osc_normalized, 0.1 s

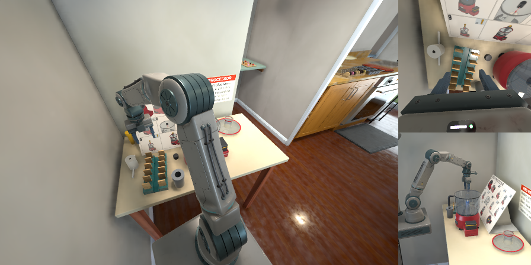R 557 116 218, -1 -4 -100, 2 -100 4, 69. Base. Camera -2 110 685, 66 -36 -66, -48 -88 0

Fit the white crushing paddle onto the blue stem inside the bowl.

[0.038, 0.105, -0.094, 0.010, 0.001, 0.062, -0.25, 0.000, 0.000, 0.000]
